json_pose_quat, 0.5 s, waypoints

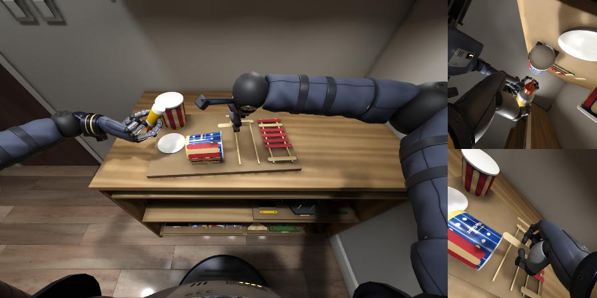R 541 -26 150, 5 -5 -100, 99 13 4, 5, tips 18 33 106, 18 61 107, 7 44 63, -10 42 57, -22 41 51. L 522 225 193, 65 -75 15, 66 64 38, 29, tips 15 -23 125, 24 -67 125, 6 -69 126, -10 -43 55, -22 -42 50. Base. Head 1 50. Camera 127 1 521, 64 1 -77, 2 -100 0
{"right": {"position": [0.541, -0.026, 0.150], "rotation": [0.034, 0.658, 0.753, -0.003], "gripper": 0.005, "thumb": [0.018, 0.033, 0.106], "index": [0.018, 0.061, 0.107], "middle": [0.007, 0.044, 0.063], "ring": [-0.010, 0.042, 0.057], "little": [-0.022, 0.041, 0.051]}, "left": {"position": [0.522, 0.225, 0.193], "rotation": [0.737, 0.385, 0.528, -0.173], "gripper": 0.029, "thumb": [0.015, -0.023, 0.125], "index": [0.024, -0.067, 0.125], "middle": [0.006, -0.069, 0.126], "ring": [-0.010, -0.043, 0.055], "little": [-0.022, -0.042, 0.050]}, "base": [0.000, 0.000, 0.000], "head": [0.022, 0.873]}

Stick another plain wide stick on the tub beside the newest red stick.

{"right": {"position": [0.507, 0.074, 0.129], "rotation": [0.048, 0.665, 0.745, -0.019], "gripper": 0.001, "thumb": [0.018, 0.038, 0.104], "index": [0.019, 0.057, 0.105], "middle": [0.007, 0.045, 0.063], "ring": [-0.011, 0.042, 0.057], "little": [-0.022, 0.042, 0.050]}, "left": {"position": [0.522, 0.226, 0.193], "rotation": [0.737, 0.384, 0.528, -0.173], "gripper": 0.015, "thumb": [0.016, -0.033, 0.123], "index": [0.023, -0.062, 0.124], "middle": [0.006, -0.064, 0.125]}, "head": [0.020, 0.872]}
